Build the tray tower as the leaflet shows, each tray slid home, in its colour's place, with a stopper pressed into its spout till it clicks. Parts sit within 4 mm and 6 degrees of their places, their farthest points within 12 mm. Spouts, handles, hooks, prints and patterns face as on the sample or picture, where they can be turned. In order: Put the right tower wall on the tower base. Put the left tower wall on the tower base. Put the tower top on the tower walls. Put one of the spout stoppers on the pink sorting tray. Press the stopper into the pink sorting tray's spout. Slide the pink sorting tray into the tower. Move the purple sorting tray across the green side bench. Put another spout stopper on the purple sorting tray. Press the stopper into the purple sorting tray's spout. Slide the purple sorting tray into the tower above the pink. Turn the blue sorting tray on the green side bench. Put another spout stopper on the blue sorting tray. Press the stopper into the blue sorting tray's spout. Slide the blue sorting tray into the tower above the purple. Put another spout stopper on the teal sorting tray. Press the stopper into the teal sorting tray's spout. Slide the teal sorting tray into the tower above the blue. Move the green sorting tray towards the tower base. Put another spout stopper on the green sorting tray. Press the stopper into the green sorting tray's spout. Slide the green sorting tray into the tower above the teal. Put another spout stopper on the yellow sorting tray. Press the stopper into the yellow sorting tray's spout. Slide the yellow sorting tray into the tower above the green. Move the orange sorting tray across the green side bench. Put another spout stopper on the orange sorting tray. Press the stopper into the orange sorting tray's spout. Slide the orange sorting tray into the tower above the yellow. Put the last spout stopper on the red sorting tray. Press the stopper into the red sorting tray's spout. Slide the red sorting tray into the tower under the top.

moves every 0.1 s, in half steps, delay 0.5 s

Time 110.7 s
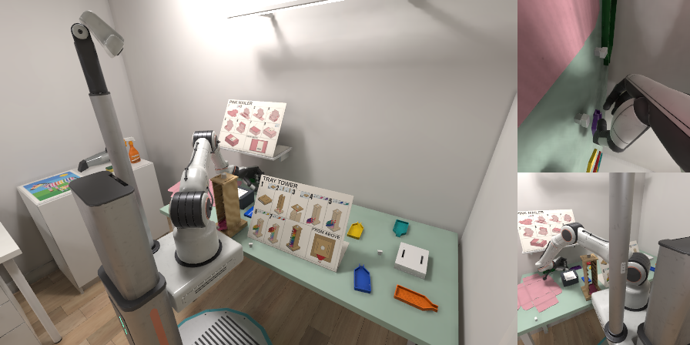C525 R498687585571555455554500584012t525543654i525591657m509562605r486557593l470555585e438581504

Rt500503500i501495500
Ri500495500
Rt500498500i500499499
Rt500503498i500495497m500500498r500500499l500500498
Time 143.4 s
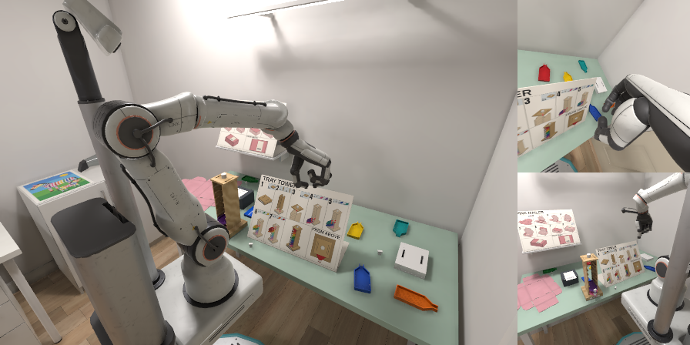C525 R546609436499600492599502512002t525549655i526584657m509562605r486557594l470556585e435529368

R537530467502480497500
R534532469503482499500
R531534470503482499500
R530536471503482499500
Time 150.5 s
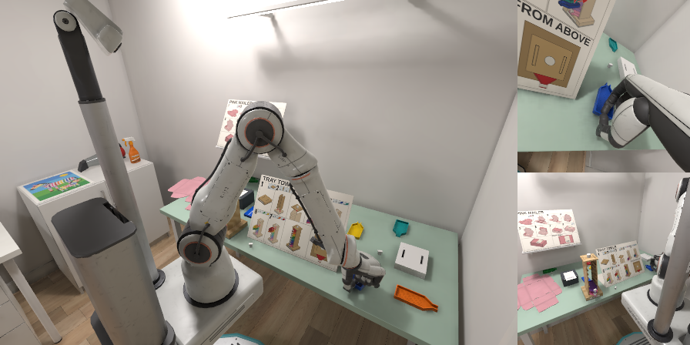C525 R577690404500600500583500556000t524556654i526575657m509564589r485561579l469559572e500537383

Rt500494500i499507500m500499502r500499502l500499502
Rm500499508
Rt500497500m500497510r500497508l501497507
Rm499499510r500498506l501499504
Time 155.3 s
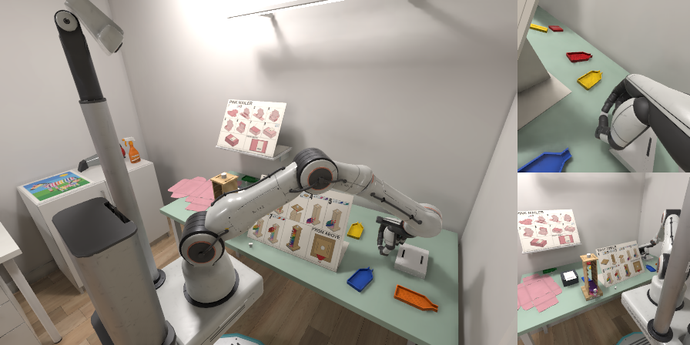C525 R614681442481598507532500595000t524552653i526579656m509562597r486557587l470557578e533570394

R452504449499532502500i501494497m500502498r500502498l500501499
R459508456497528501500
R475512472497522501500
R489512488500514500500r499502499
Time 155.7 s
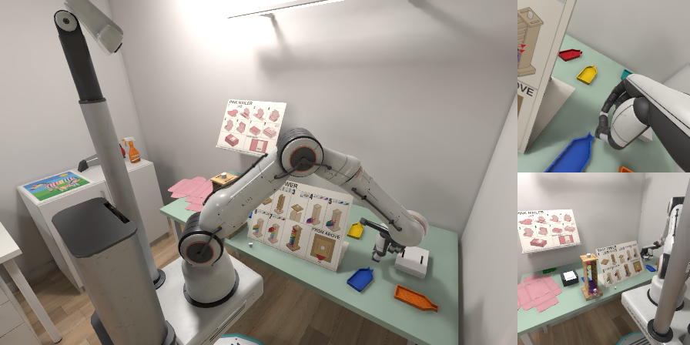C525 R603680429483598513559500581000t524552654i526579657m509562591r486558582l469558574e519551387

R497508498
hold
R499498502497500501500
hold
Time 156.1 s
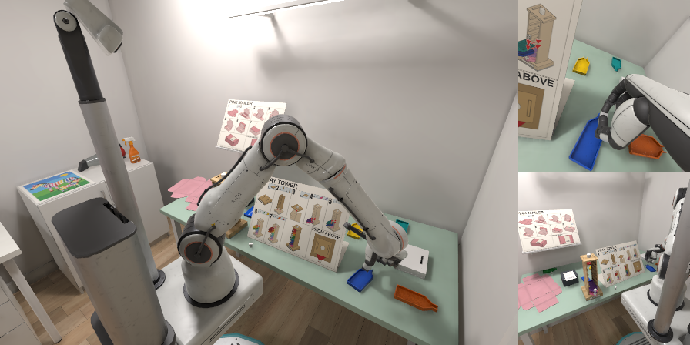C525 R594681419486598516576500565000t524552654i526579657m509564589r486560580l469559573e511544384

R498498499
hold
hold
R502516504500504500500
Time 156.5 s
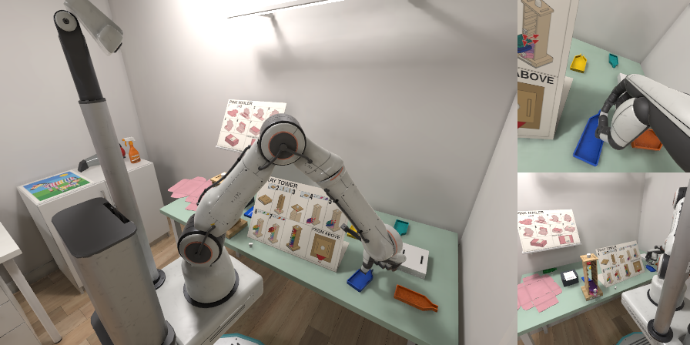C525 R594683419487598517577500563000t524552654i526579657m509564589r485561580l469559573e511544384

R507530507500510500500
R510528511500508500500
R513516513501506498500
R515506514
R514502511
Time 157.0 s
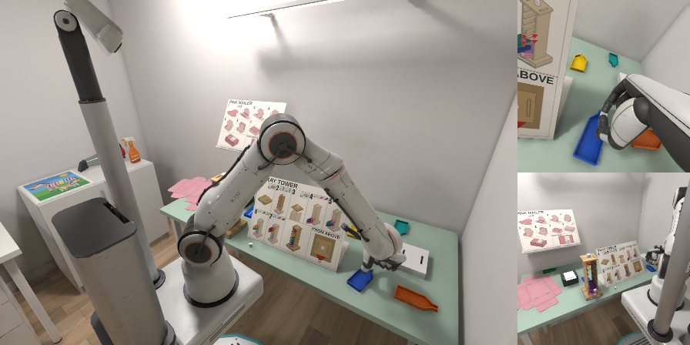C525 R594683419487598516578500563000t524552654i526579657m509564589r485561580l469559573e512545384

R507500507
R501502503t501504498i501495497
R497502501t500501499i500498499
R498504499t500499500i500501500
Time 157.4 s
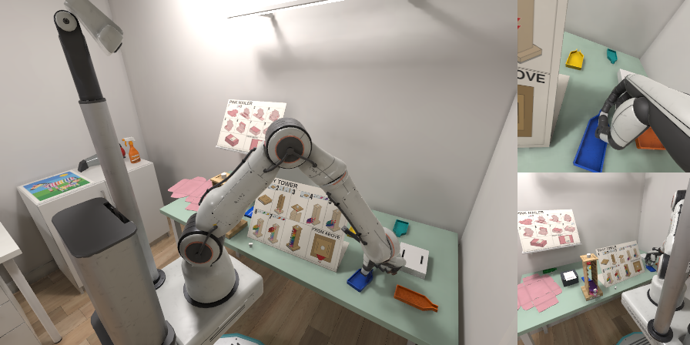C525 R597688421487598517581501559000t524552654i526579657m509564589r485561580l469559573e515547385

Rt500499500
Rt500499500i500502500
Rt500498500i500503500
R497498501t500496500i499504500
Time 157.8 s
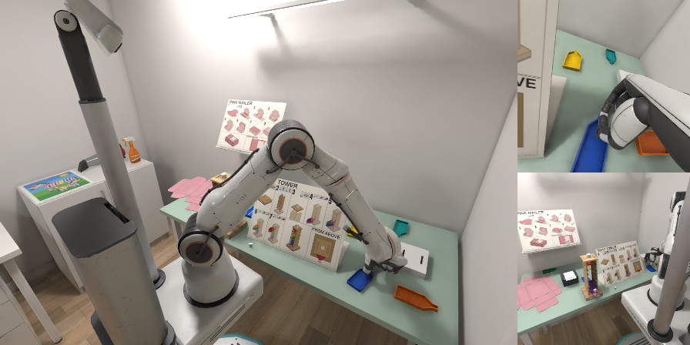C525 R599690423487598517581500558000t524552654i526579656m509564589r485561580l469559573e517549386

Rt500496500
Rt500498500i499502500m500499502r500499501l500499501
R498494499t500501500i500502500m500499507r501496504l501497504
R498474499m500499508r501497509l500499504
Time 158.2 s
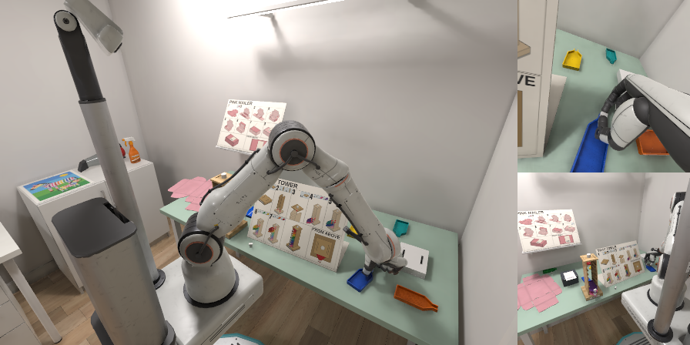C525 R599690423488598517581500558001t524550654i526581657m509564589r485561580l469559573e517549386

R498456499500498500500t500501501m500500509l501498507
R497466501498492499500m500500503r500500504l501499505
R497490501499484497500t500502501i500497500m499499507r500500506l501498507
R499500502499474497500t500505500i500495500
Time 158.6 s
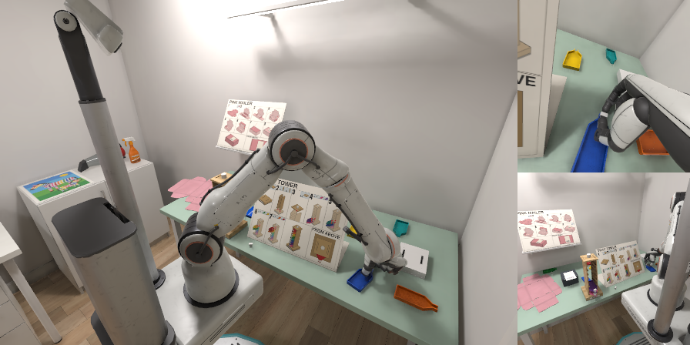C525 R599690423488598517581500558006t524547654i525585657m509563591r485560580l468559573e517549386

R500500500500468496500i500495500
R498500499500466496500t500504500i501494500
R498500499500464496500t500503500i501494500m500501501
R499498502500464496500t500503500i501494500
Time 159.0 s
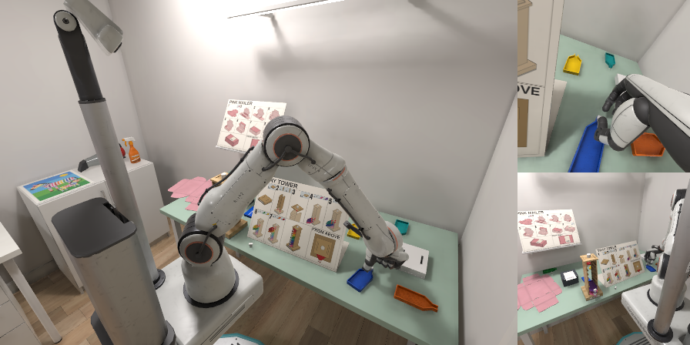C525 R599684423488598516579500562005t524548655i525586657m509562600r486557589l469556581e514546386

R497498501500466496500t500504499i500495499
R497500501500466496500t500504499
R499500502500466496500t500500499i500499499
R499500502499464497500t501506497i502492496m500500498r499500498l501501498
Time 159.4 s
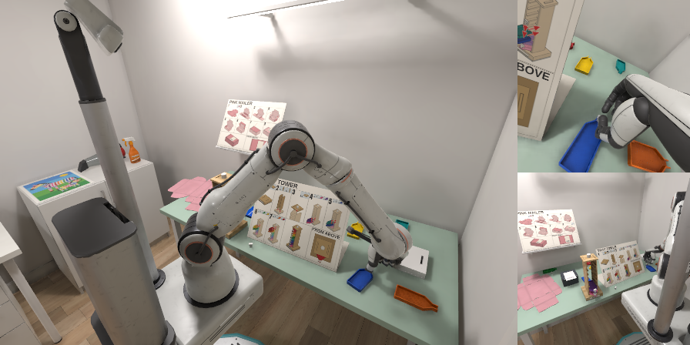C525 R599684423488598513561497579000t524553655i526580657m509561605r486557594l470555585e518550385

R497498501499464497500t501503499i501495498m500499495r499500496l502501496
R497498501500466496500t501506497i501493496r500500496
R497498501500466496500t500501500i500498499m500500495r500500496l501501496
R497500501499466497500m500500495r500500496l501500496
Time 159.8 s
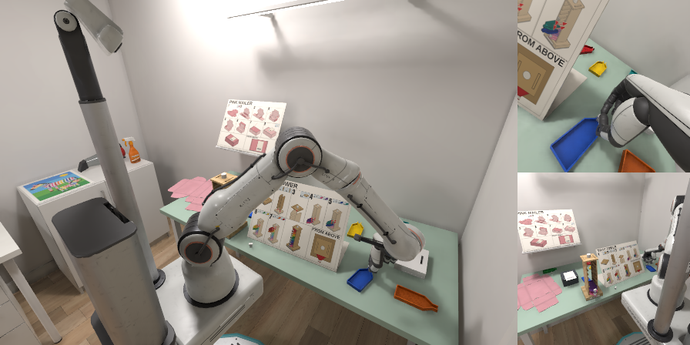C525 R599684423489599509540496591000t524557655i526576657m509562605r486557594l470555585e521553384

R499500502500464496500t500500499i501499500m500500496r500501496l500500497
R497500501500466496500m500501497l500501498
R497500501498466496500t500501499i500499499m500501499
R497498501498464496500i500499499m500501500
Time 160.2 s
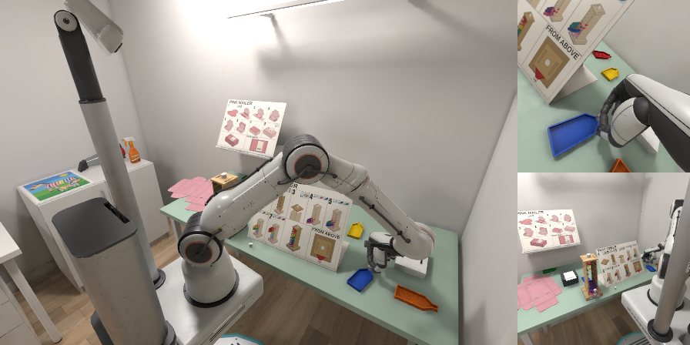C525 R599684423491599506514495599000t524557654i527574656m509561601r486557590l471556581e525558385

R497498501500464496500m500500501l500500501
R497500501500466496500r499500500
R497500501498466496500m500500501
R497498501498466496500
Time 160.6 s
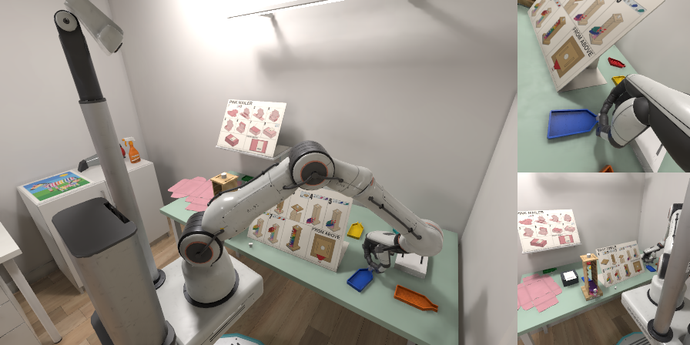C525 R599685423493600503484496599000t524556654i528574657m509562595r486558585l470557577e530564387

R497498501499468497500r500501500
R497500501499476497500i500498499
R497500501499484497500
R496502500
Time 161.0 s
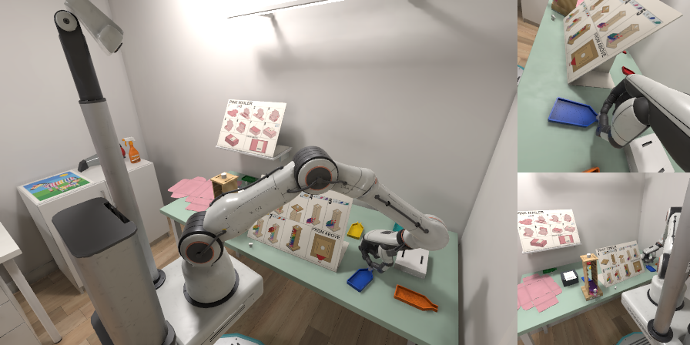C525 R599685423497600502457497590000t524556654i527574657m509562596r486558585l469557578e532568389

R498508499t501502500i500498499
R498514499
R497516501t500502500
R497518501
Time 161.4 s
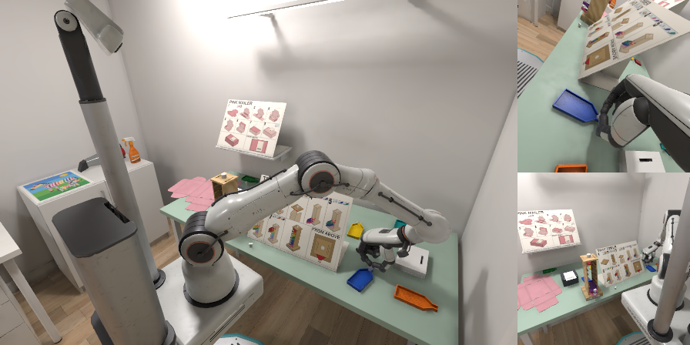C525 R599685423500600501439499579000t524556654i527574656m509562596r486559586l469557578e534571392

R497526498t502512494i502489494m500500501r500500501
R497530498t503523488i504480488m500500499r500500499l501500499
R497534498t505529483i505474483m500501497r500501497l501501497
Rt505528484m500500496r500501496
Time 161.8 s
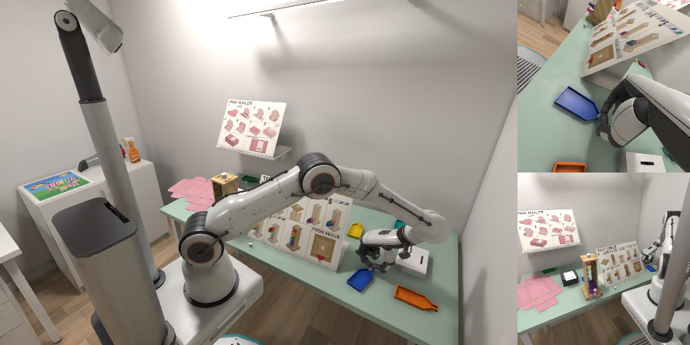C525 R599687423500600501437499578000t525556654i527573656m509562596r486559586l469557578e534572392

Rm500500496r500501496l500501497
Rm500501496l500501497
Rr499502498
R497530498t505527486i505477486m500501498r499502498
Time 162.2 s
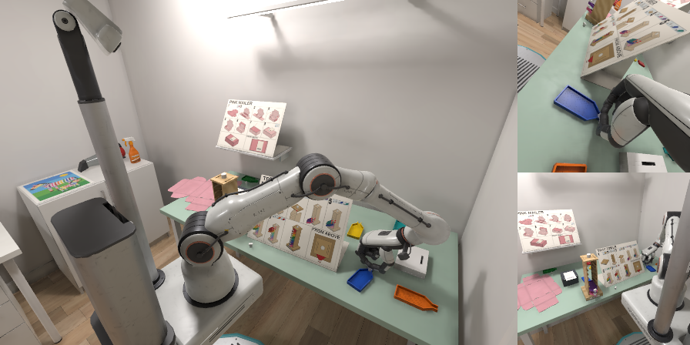C525 R599688423500600501438499578000t524557652i528572653m509562596r486559585l469557577e535573392

R497510498t504523489i504480489
R497492498499498502500t504521490i504482490
R499488502495498504500t503512493i502490494m500500503r500499502l501499502
R501488503494498506500t501497499i499506499m500498510r500497509l501499505
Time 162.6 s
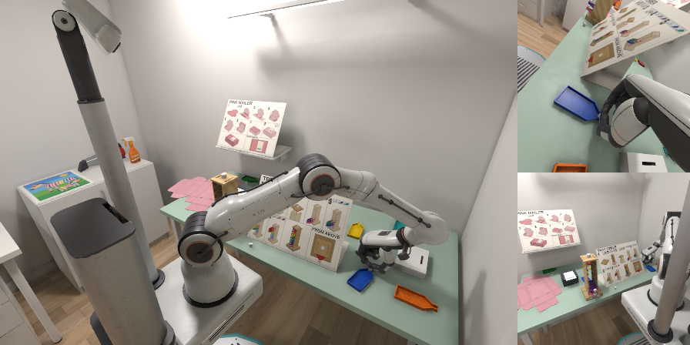C525 R599688423500600501438499578000t524557652i528572653m509563591r486560581l469559573e535573392

R499492502493500507500t501486502i498517502m500499508r500498507l501497510
R498496499492500509500t500485502i497517502m500499511r500498510l501498505
R499498502492500509500l500499502
R499502502493500507500r500499504l500500502
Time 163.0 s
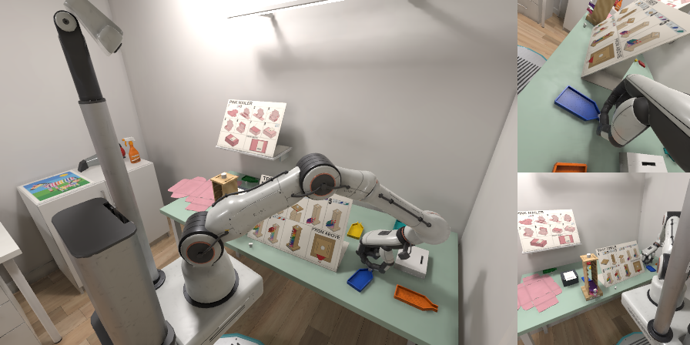C525 R599687423499600500437499578000t524558653i527572655m509564589r485561580l469559572e535573392

R500506500493500507500i500501500m499500502r500500502l501499503
R498510499493500507500l501500502
R499516502l501500502
R499520502499500502500
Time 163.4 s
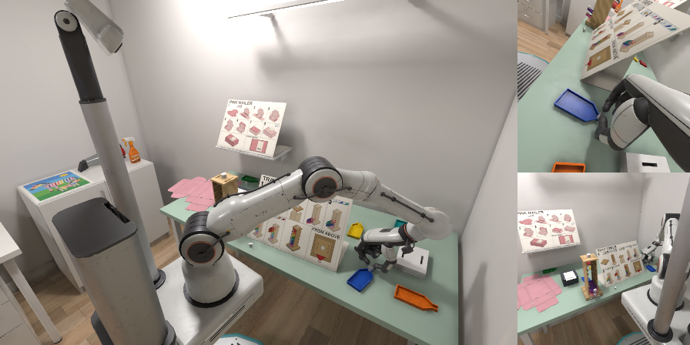C525 R599686423494600495436500577007t525546654i525587656m509562600r486558589l470556581e536576394

R499520502
R499516502t500503500i500498500
R497508501t500505500i500495500
R498504499
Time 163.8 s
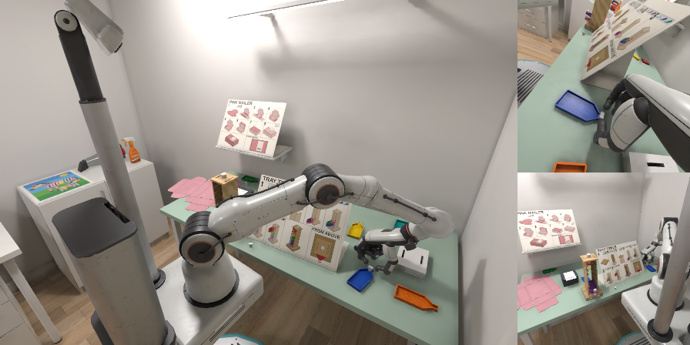C525 R599688423487599489436500577012t524542655i525591656m509561605r486557594l470556583e539584395

R498500499t500503500i500495500
Ri500495500
Rt500502500i500495500
Rt500499500i500498500
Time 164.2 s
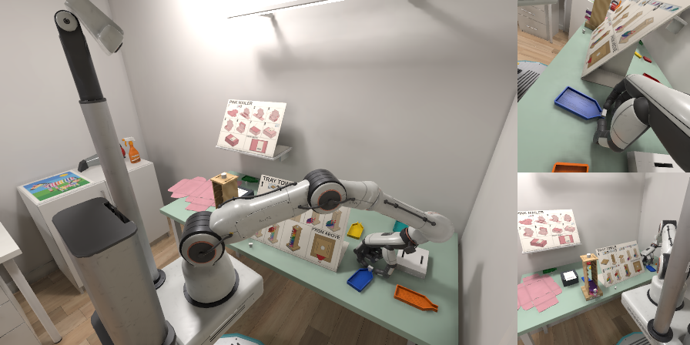C525 R599692423486598489436499577010t524544655i525590656m508561605r486557594l470556584e540587396

R497494501t501503498i501495497m500501499r500500498l500500499
R498480499t501509495i502490494m500500496r500500496l500500496
R500460496t502514494i503486493m500500495r500500496l501501496
R505436489500504500500i502488494m500500495r500500496l501501496
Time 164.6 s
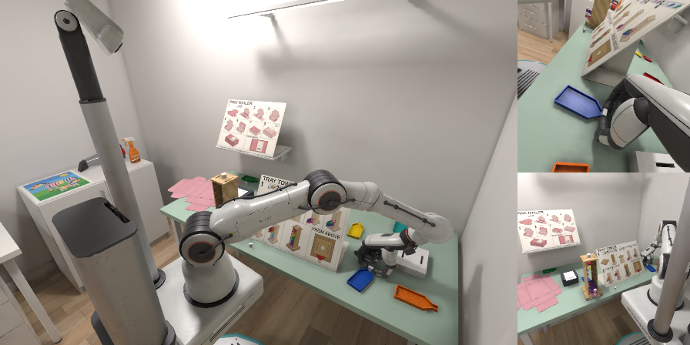C525 R599692423486598489436500577004t524548655i525585657m508561605r486557594l470556584e540587396

R509416482500508500500t501514495i502487494m500500496r500500496l501501497
R510406480500520500500m500500496r500501496l501501497
R508402484499532502500m500500496r500501496l500501497
R502396489499536502500t502513494i503486493m500500496r500501496l500501497
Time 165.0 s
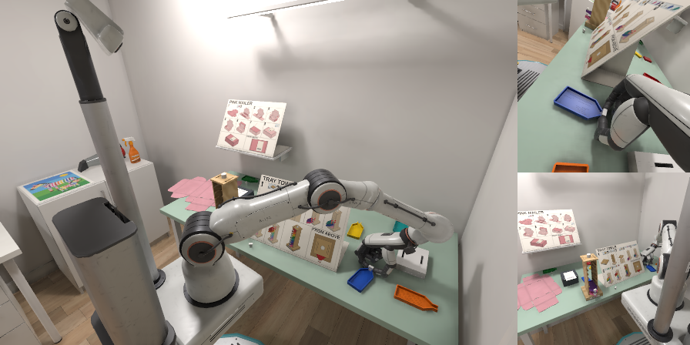C525 R599691423486598489436500577002t525549654i526583656m509562603r486557592l470556583e540586396

R498396496499536502500m500500496r500501496l500501497
R492398502500536500500m500501496r500501496l500501497
R489396507500536500500
R484396511500536500500m500502498r499502498
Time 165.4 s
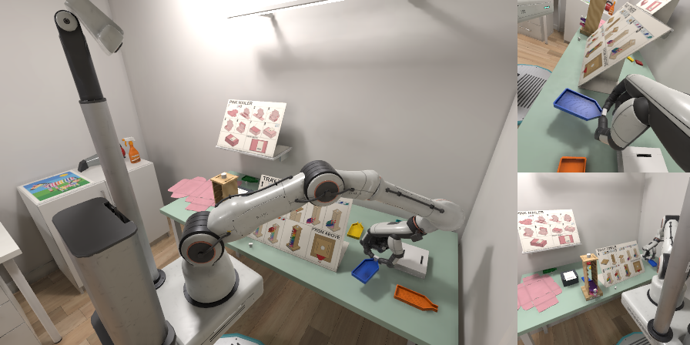C525 R602672420486599491446500584001t524549654i525583656m509562596r486558586l470558577e535573391

R480400516500536500500
R475402522500536500500
R469404523500534500500
R465404530500536500500
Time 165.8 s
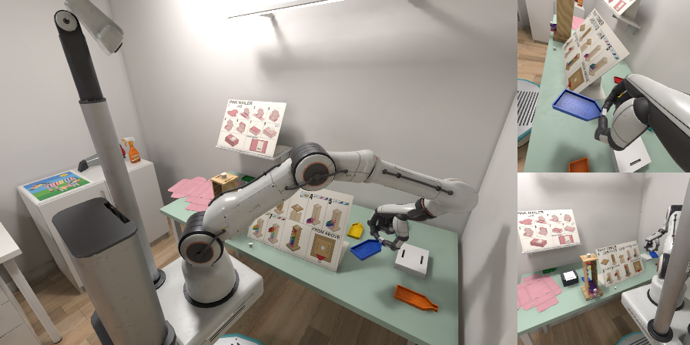C525 R601652419483598494467500595001t524549654i526583657m509562591r486559582l469559574e528562388

R461408532500536500500
R455410538502536501500
R450414542503536499500
R444422545501534498500
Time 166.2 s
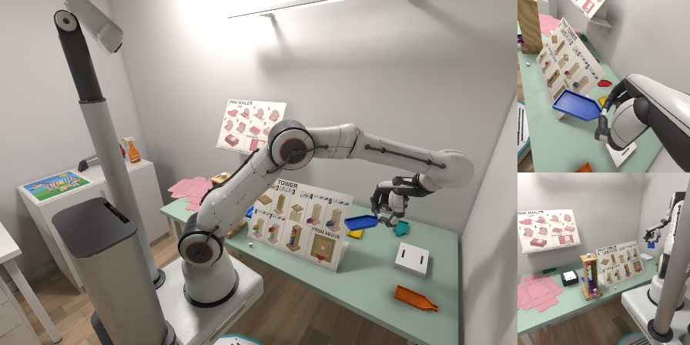C525 R597627424482598500499500600002t524549654i526583657m509564589r486560580l469559573e510543387

R439428549500536500500
R434436553500536500500
R431444554500534500500
R424454556500534500500
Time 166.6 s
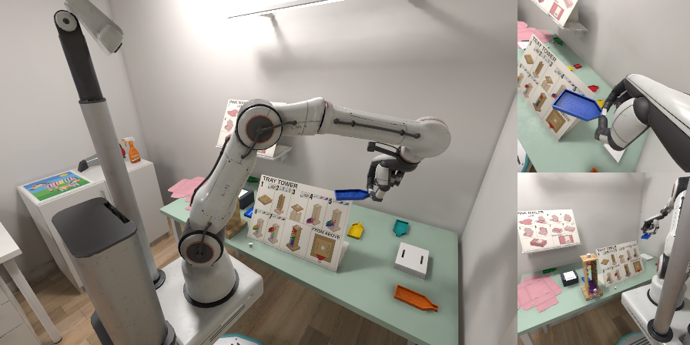C525 R588607432482598505526500596002t524549654i526583657m509564589r486560580l469559573e491532387

R422466557500534500500
R424478554500532500500
R428486551502530501500
R431496546503526499500
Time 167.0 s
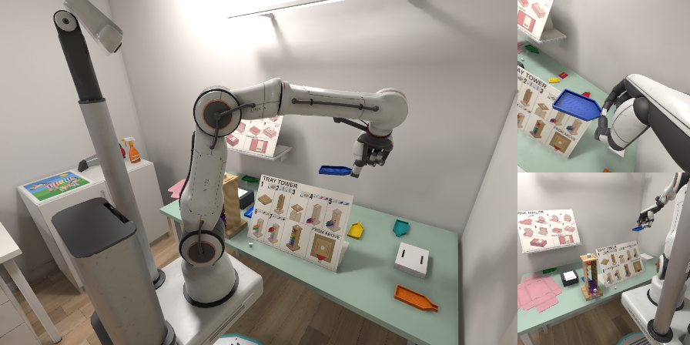C525 R575593443485598509551500586002t524549654i526583657m509564589r486560580l469559573e468526387

R436502542503526499500
R438508539502524501500
R441514538502522501500
R444518536502522501500
